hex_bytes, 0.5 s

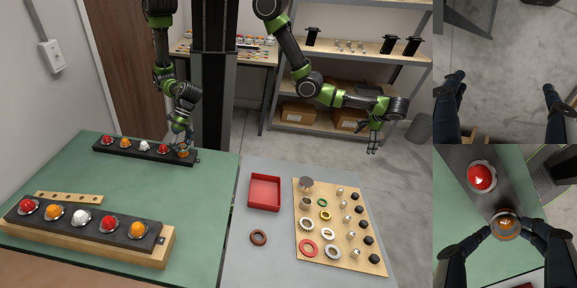R -128 675 784, 0 100 0, 57 0 82, 47, tips 0 -32 145, 12 33 146, -12 32 147. L 726 703 877, 0 100 0, -1 0 100, 126, tips 0 75 145, 12 -74 147, -12 -74 147. Camera 761, 2 65 76, 100 -3 0

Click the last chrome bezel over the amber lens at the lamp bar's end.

7FD7FA97E7F2802800BD3800800800800800800800800800800800800800800800000800800800800800800800800800
